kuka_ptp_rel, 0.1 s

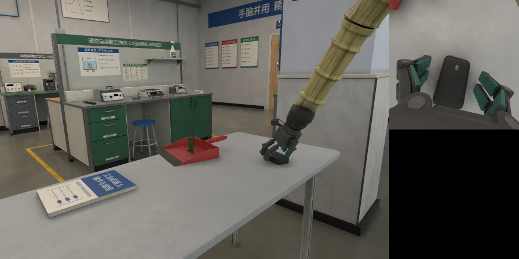R joints 138 42 -18 97 20 4 134, 737 -724 31, 53 -21 -82, -36 -93 0, 100. Torso joints 558. Camera 223 214 375, 71 -67 -22, -69 -73 -3

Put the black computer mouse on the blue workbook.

PTP_REL {A1 -0.03, A2 0.04, A3 0.01, A4 -0.05, A5 -0.01, A6 -0.03, A7 -0.01}
